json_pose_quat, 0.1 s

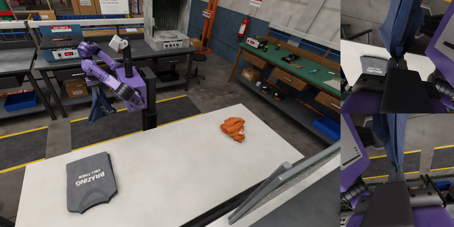R 320 -109 1224, 0 0 -100, 100 2 0, 5. L 320 108 1191, 0 0 -100, -100 -2 0, 8. Base. Camera 310 1197 1909, -37 -65 -67, -90 44 7
{"right": {"position": [0.320, -0.109, 1.224], "rotation": [0.000, -0.699, -0.716, 0.002], "gripper": 0.005}, "left": {"position": [0.320, 0.108, 1.191], "rotation": [0.002, 0.713, -0.701, 0.000], "gripper": 0.008}, "base": [0.000, 0.000, 0.000]}

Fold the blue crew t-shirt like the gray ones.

{"right": {"position": [0.321, -0.109, 1.224], "rotation": [0.001, -0.699, -0.715, 0.002], "gripper": 0.000}, "left": {"gripper": 0.007}, "base": [0.061, 0.000, -0.006]}
